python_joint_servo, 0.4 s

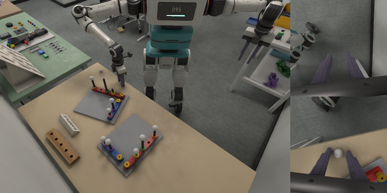R joints 73 77 -101 127 -111 71 -65, 312 -325 16, 0 0 -100, 88 48 0, 45. L joints 98 92 -82 126 -81 103 -2, 309 400 227, 0 0 -100, 60 80 0, 37. Torso joints 346. Base. Camera 1074 -139 804, -63 -2 -77, -3 100 0
right.servo_j([1.268, 1.350, -1.764, 2.219, -1.933, 1.234, -1.130])
right.gripper.move(0.045)
left.servo_j([1.710, 1.603, -1.430, 2.195, -1.406, 1.799, -0.035])
left.gripper.move(0.037)
torso.move(0.346)
base.move(0.000, 0.000, 0.000)

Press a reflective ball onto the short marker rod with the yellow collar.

right.servo_j([1.265, 1.349, -1.765, 2.218, -1.937, 1.231, -1.129])
right.gripper.move(0.005)
